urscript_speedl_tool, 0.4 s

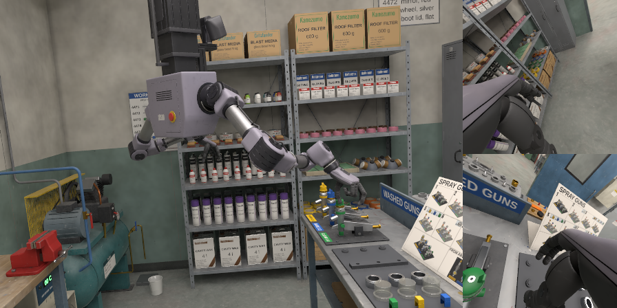R 427 403 1414, -1 100 0, 91 1 -42, 56, tips 15 11 124, 24 82 125, 5 82 125, -11 40 66, -27 38 60. L -138 301 2147, 0 100 0, -76 0 -65, 96, tips 15 12 123, 26 -105 124, 5 -106 125, -16 -106 122, -40 -102 103. Base. Camera 583, -1 13 99, 100 8 0

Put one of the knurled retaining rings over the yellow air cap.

speedl(in_tool([-0.192, 0.127, 0.073, -0.01, 0.00, 0.58]), a=5) # right
rq_move(106) # right
set_thumb([0.000, 0.000, 0.000]) # right
set_index([0.000, 0.000, 0.000]) # right
set_middle([0.000, 0.000, 0.000]) # right
set_ring([0.000, 0.000, 0.000]) # right
set_little([0.000, 0.000, 0.000]) # right
speedl(in_tool([0.000, 0.000, 0.000, 0.00, 0.00, 0.00]), a=5) # left
rq_move(0) # left
set_thumb([0.000, 0.000, 0.000]) # left
set_index([0.000, 0.000, 0.000]) # left
set_middle([0.000, 0.000, 0.000]) # left
set_ring([0.000, 0.000, 0.000]) # left
set_little([0.000, 0.000, 0.000]) # left
set_base([0.000, 0.000, 0.000])
